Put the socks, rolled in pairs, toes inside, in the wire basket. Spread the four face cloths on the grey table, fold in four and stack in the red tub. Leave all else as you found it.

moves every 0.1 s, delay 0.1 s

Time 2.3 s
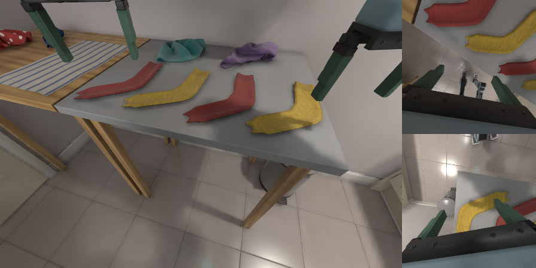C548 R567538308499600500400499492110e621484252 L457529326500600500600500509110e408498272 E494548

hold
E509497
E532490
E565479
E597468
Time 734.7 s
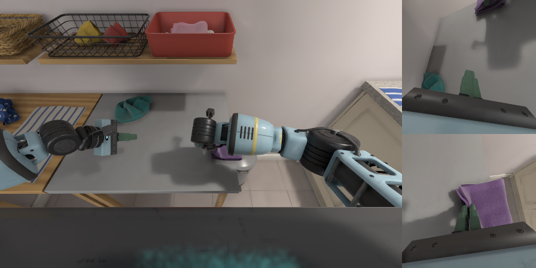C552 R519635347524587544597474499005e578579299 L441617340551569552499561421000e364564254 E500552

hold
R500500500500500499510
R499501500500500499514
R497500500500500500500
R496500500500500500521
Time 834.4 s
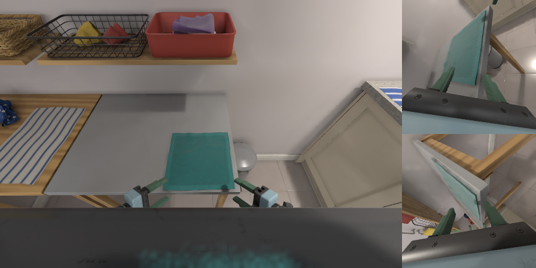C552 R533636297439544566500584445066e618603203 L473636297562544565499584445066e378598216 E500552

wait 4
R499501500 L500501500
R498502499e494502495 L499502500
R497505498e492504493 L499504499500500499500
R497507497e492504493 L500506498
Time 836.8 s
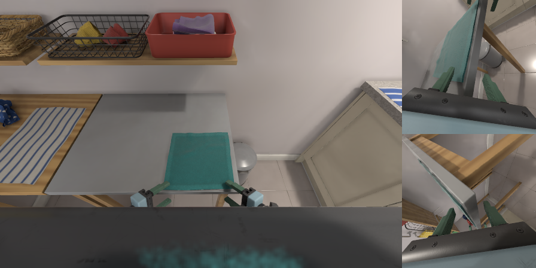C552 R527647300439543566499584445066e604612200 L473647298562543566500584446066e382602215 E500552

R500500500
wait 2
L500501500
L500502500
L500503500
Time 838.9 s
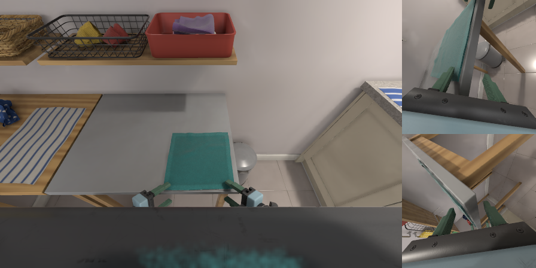C552 R527647300439543566499584445066e604612200 L473650298562542566500584446067e384603214 E500552

R500503500e494502496
R500504500e495502497
R500505500e496501498
R500505500e496501498
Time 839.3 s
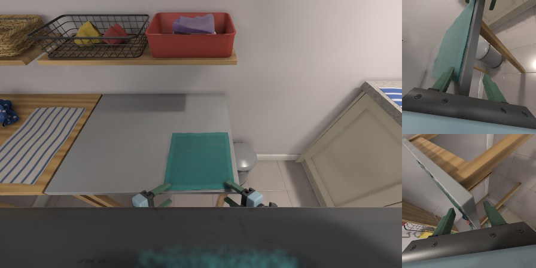C552 R527649300439543566499584445066e602612199 L473650298562542566500584446067e384603214 E500552

R500506500e496501498
R500507500e496502498
R500506500e498501499
R500500500 L500500500500500500500
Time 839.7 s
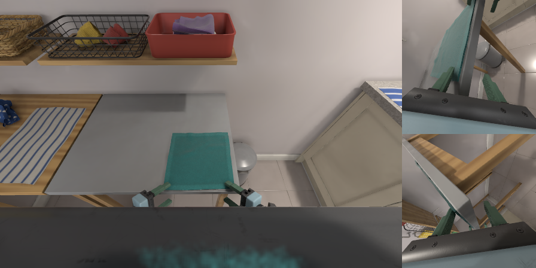C552 R527650300439542567499584446067e601613199 L473650299562542566500584446067e384603214 E500552

R500499500
hold
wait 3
R500501499
L500501499499500500500
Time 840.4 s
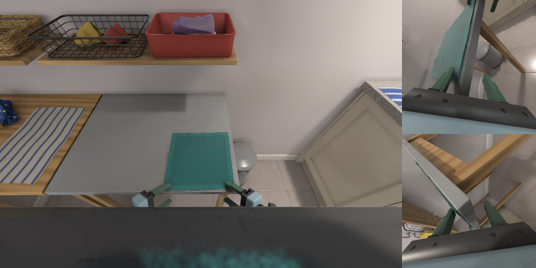C552 R527650300439543566499584445066e600613198 L473650298562542566500584446066e384603214 E500552

R501501498500500499500e495500495 L500501498
R501501497e493500493 L500500498
R501501496 L501500496
R501501495 L502501495
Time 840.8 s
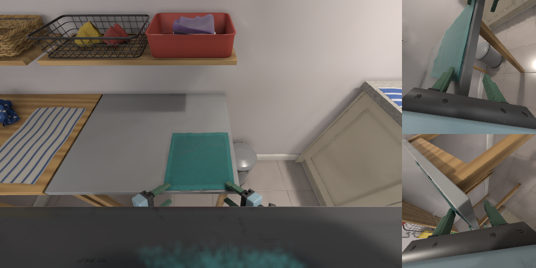C552 R527650299439543567500584446066e599613197 L473650298562543566500584446066e383603214 E500552

R502501495 L502501495
R503501494 L502501494
R503501493 L503501494
R503501493 L503500494
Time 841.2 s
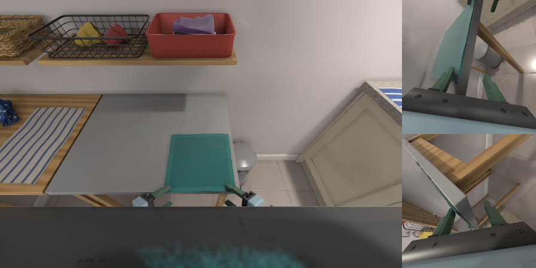C552 R528650297439543567500584446066e599612195 L474650296562543566500584446067e384603212 E500552

R503501494 L502500495
R503501495 L502501496
R502501496 L502501497
L501500497
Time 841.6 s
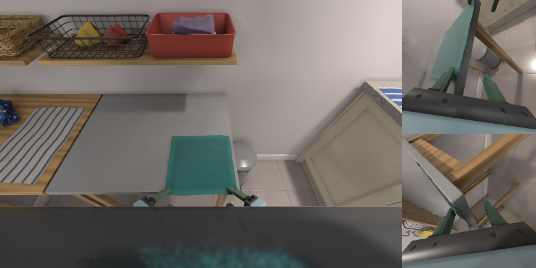C552 R529650294439543567500584446066e601610193 L475650294562543566500584446067e385604210 E500552

R501501499
hold
hold
R500501498 L500501500
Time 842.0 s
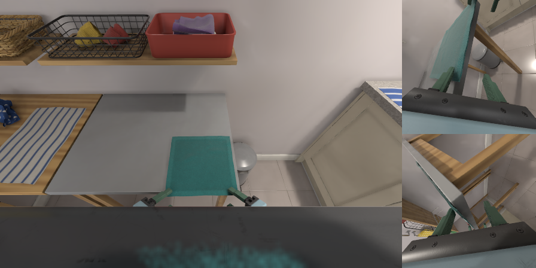C552 R529650294439543567500584446066e601610192 L475650293562543566500584446066e385603209 E500552

R500501497
R500500498
R500499499499500501496 L500499500499500501496
R500497500 L500497501
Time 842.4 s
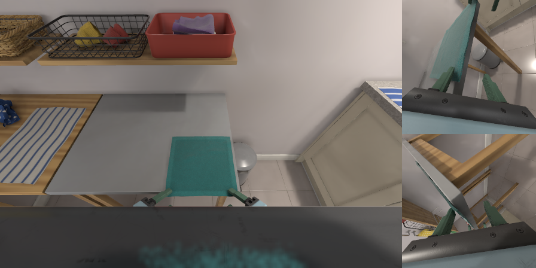C552 R529650293439543567500584446066e601610191 L475650293562543566500584446067e385603209 E500552

R500495501500500500494 L500495501500500500494
R501494503 L500494503
R501494504500500500495 L500494504500500500496
R501494506 L501494506
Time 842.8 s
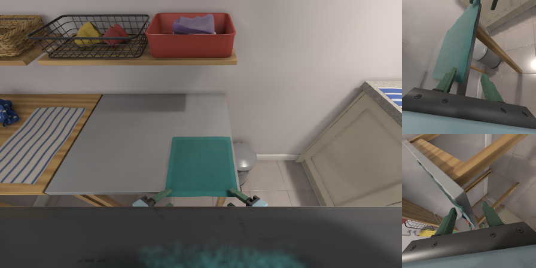C552 R530648294439543566499584445053e601610191 L475648294562543566499584446053e384603210 E500552

R502494507500500500496 L501494507500500500496
R502494507 L501494507
R502494507500500500496 L500495507500500500496
R501495505e501502504 L500495505
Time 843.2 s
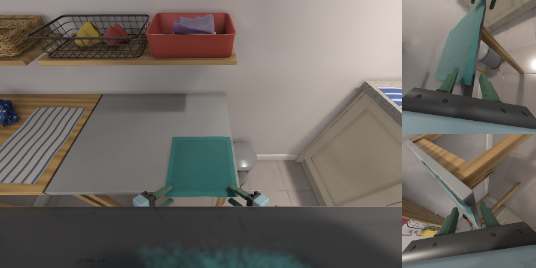C552 R530646297439543566499584445045e601610193 L476645297562543566499584445045e383603213 E500552

R501495503500500500494e501501503 L500495504500500500494
R501496501e500500501 L500496502
R500496500500500500495e500499499 L500496499500500500494
R500497499e499499498 L500497498
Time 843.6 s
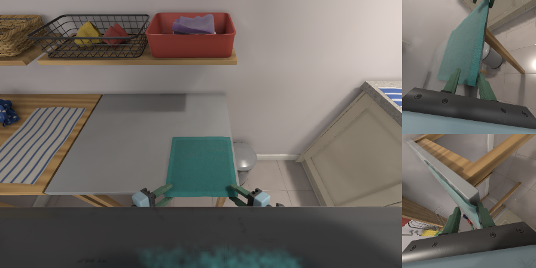C552 R531643298439543566499584445034e601611194 L476643298562543566499584445034e382603215 E500552

R500497498500501500495e500499497 L500497498500500500496
R500498498e500499497 L500498498
R500497498500500500496e500499498 L500497498500500500496
R500496499 L500496499
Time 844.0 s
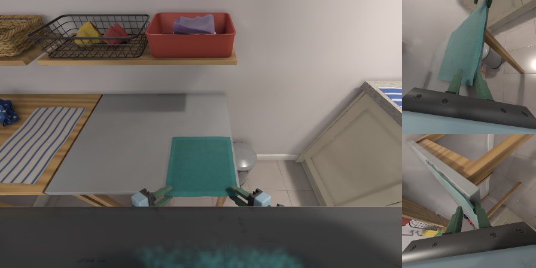C552 R531642297439543567499584445025e601610193 L476642297562543566499584445025e382602215 E500552

R500498499500500500496 L500498499500500500496
R500498499 L500498500
R500498500 L500498500
R500497501 L500497500
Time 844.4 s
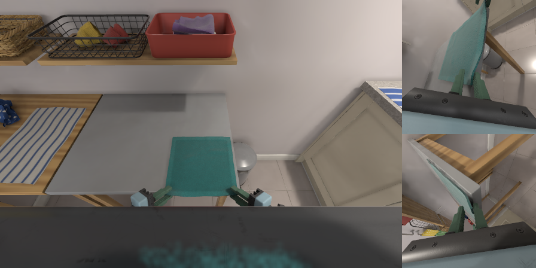C552 R531641297439543567499584445021e601610192 L476641297562543566499584445021e382602215 E500552

R500497501500500500497 L500497501500500500497
R500498501 L500498502
R500498502 L500498502
R500499503 L500499502
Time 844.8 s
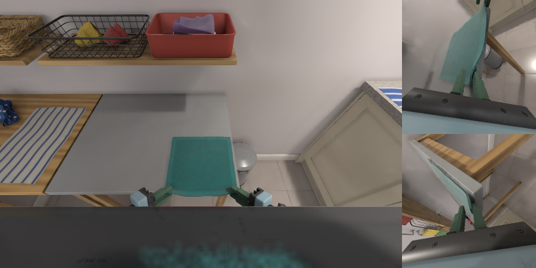C552 R531640297439543567499584445018e601610192 L476640297562543566499584445018e381601215 E500552

R500500502500500500496 L500500502500500500496
R500501501 L500501502
R500500501
R500500501
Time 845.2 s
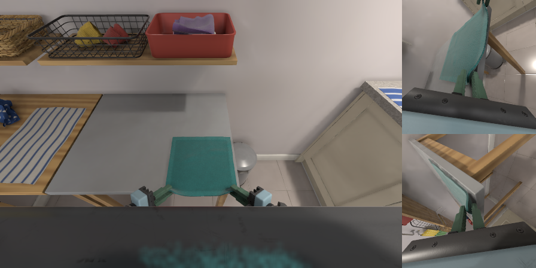C552 R531640298439543567499584445014e601611193 L476640298562543566499584445014e381601216 E500552

hold
R500500500500500500486 L500500500500500500486
hold
hold
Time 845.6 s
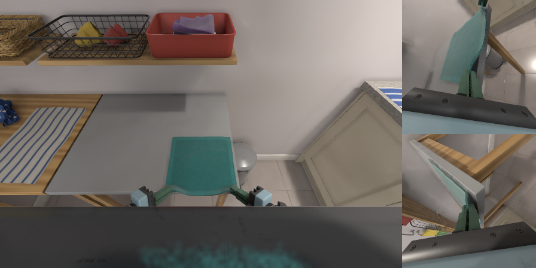C552 R531640298439543567499584445003e601611193 L476640298562543566499584445003e381601216 E500552

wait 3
R500500501499500500500 L500499501499500500500
R500498502498500500500 L500498503498500500500
R500496504496500500500 L500496505496501500500
R500495506495500500500 L500494505495501500500
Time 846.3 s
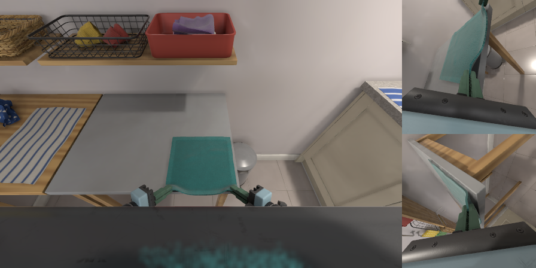C552 R531639299439544566499583444003e600611194 L476639299562544565499583444003e381601218 E500552

R500494509494500500500 L500493507494500500500
R500494509492500500500 L500492508492500500500
R500493509491499500500 L501491510491500500500
R500492510491499500500 L500491510491500500500
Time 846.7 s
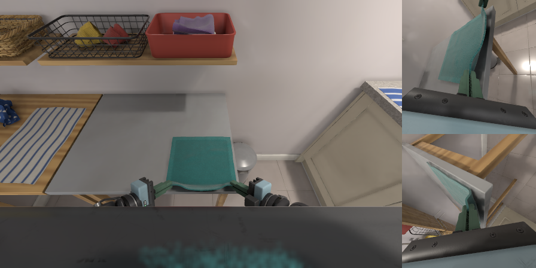C552 R531636302439551561499576435003e598614198 L476636302562551560499576436003e378599227 E500552

R501492511491500499500 L500490511491500500500
R501491511491500499500e499507526 L501490511490501500500
R500492511491500500500e501506527 L500490510491501500500
R499493510491500500500 L500491510491500500500
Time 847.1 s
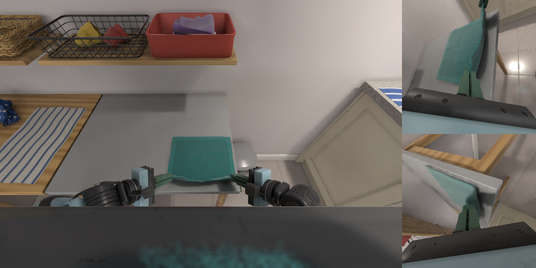C552 R531632307439559553500567426003e597618208 L476631307562559552499567425003e376596238 E500552

R500493509491500500500 L500492510491500499500
R500493509492500500500 L500492510492500499500
R500493510492500500500 L500493509492500500500
R500492509492500500500 L501492509492500500500
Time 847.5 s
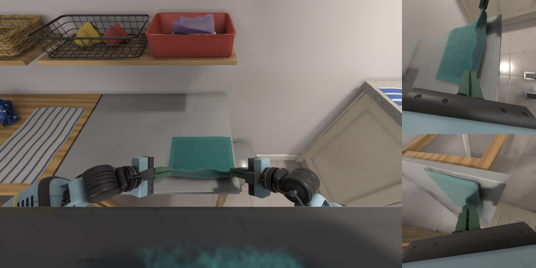C552 R531629311439565545500557418003e596620219 L476628311562565544499557418003e375592246 E500552

R500491509491500500500 L500491510492500500500
R500492510491500500500 L500491509491500500500
R500492510491500500500 L500492510491500500500
R499492510491500500500 L500492510491500500500
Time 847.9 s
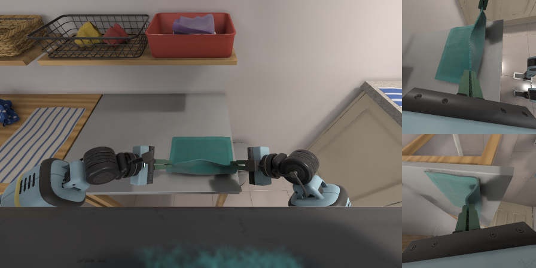C552 R531625315439571536499545411003e595620231 L476624316562570535499545411003e377590254 E500552

R499493510491500500500 L500492510491500500500
R500493510492500500500 L500493511492500500500
R500494510492500501500 L500495511492500500500
R500496511491500501500 L500496511491500500500
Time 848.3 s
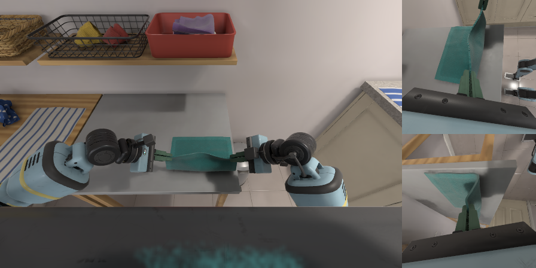C552 R531622320439574527499533406003e594619243 L476621320562574526499533406003e379589261 E500552

R500497512491500500500 L500497511491500500500
R500498511491500499500 L500498511491500500500
R500499511492500500500 L500499511492500500500
R500500512492500500500 L500500512492500501500
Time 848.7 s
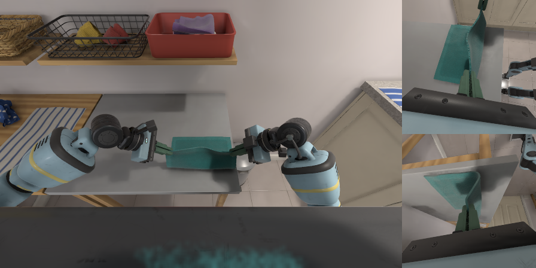C552 R531621325439577517499520402003e591617253 L476619325562577516499520402003e382588267 E500552

R500502512492500500500 L500501512491500500500
R500502513492500500500 L500502513492500500500
R500502512492500500500 L500503513492500500500
R500502513492500500500 L500503513492500500500
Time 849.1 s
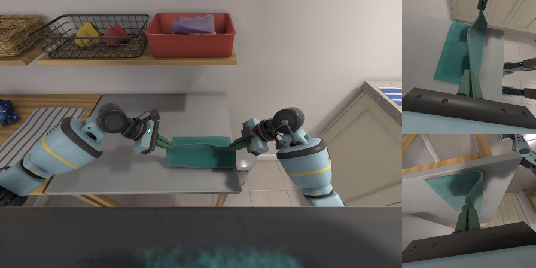C552 R531621330438578507499508400003e589614261 L476620331562578506499508400003e387588273 E500552

R500504513492500500500e501488519 L500503513492500500500
R500504513492500500500e506486520 L500503514492500500500
R501504514492500500500e502487519 L500503514492500500500
R500504514492500500500 L500505514492500501500
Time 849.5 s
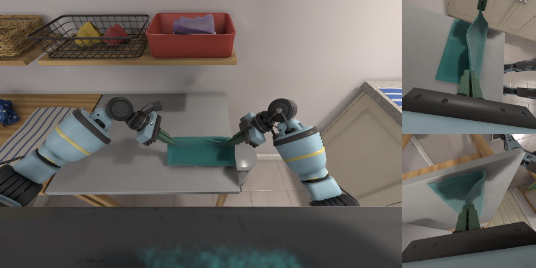C552 R531623336438579497500496400003e589609269 L476621337562578496499495400003e393587279 E500552

R499504513492500500500 L500504514492500501500
R499506513492500500500e496488518 L500506514492500500500
R500509514492500499500e499484519 L500509515492500500500
R501511515491500499500e495484519 L501511515491500500500
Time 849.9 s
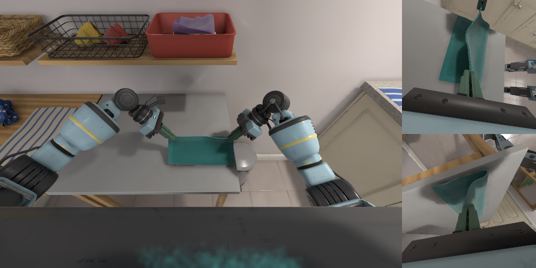C552 R531625342438578487500483401003e587604277 L476624343562577486499483401003e400586285 E500552

R501513516491500500500 L501513515491500500500
R500515514492500500500 L500515514492500500500
R499513512495500500500 L500513513495500501500
R500512510497500499500 L500512511497500501500
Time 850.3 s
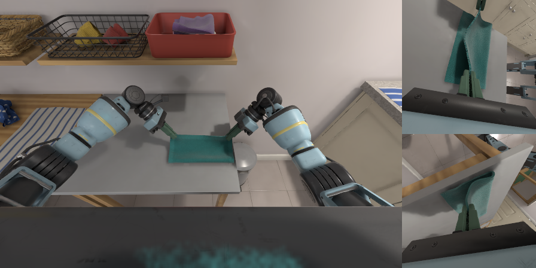C552 R531631349438575477500471404003e583598285 L476630350562575476499471404003e410585292 E500552

R500513509 L500513509
R500513508 L500512508
R500510506 L500510507
R500507504 L500507505
